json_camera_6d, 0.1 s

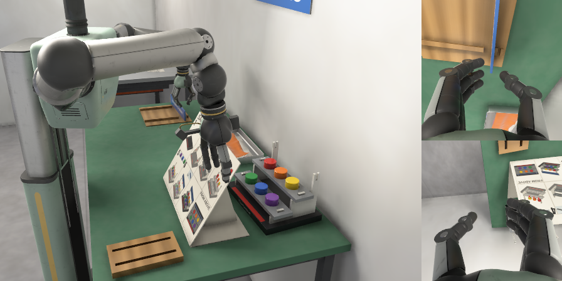R 25 70 988, 12 88 46, -28 -41 87, 55, tips 0 -37 145, 23 35 147, 0 36 147, -23 35 146. L -139 -196 2039, 0 90 43, 94 -14 31, 28, tips 0 24 145, 23 -22 147, 0 -22 146, -23 -23 146. Base. Camera 1617, 1 -90 -43
{"right": {"position": [0.025, 0.070, 0.988], "rotation": [-0.951, 0.234, -0.201, -0.285, -0.412, 0.866], "gripper": 0.055, "thumb": [0.000, -0.037, 0.145], "index": [0.023, 0.035, 0.147], "middle": [0.000, 0.036, 0.147], "ring": [-0.023, 0.035, 0.146]}, "left": {"position": [-0.139, -0.196, 2.039], "rotation": [-0.341, -0.403, 0.849, 0.940, -0.141, 0.310], "gripper": 0.028, "thumb": [0.000, 0.024, 0.145], "index": [0.023, -0.022, 0.147], "middle": [0.000, -0.022, 0.146], "ring": [-0.023, -0.023, 0.146]}, "base": [0.000, 0.000, 0.000]}

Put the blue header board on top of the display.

{"right": {"position": [0.025, 0.070, 0.988], "rotation": [-0.951, 0.234, -0.201, -0.284, -0.413, 0.865], "gripper": 0.056, "thumb": [0.000, -0.038, 0.145], "index": [0.023, 0.035, 0.147], "middle": [0.000, 0.036, 0.147], "ring": [-0.023, 0.036, 0.146]}, "left": {"position": [-0.154, -0.213, 2.077], "rotation": [-0.341, -0.408, 0.847, 0.940, -0.143, 0.310], "gripper": 0.029, "thumb": [0.000, 0.024, 0.145], "index": [0.023, -0.022, 0.147], "middle": [0.000, -0.022, 0.146], "ring": [-0.023, -0.023, 0.146]}, "base": [0.000, 0.000, 0.000]}
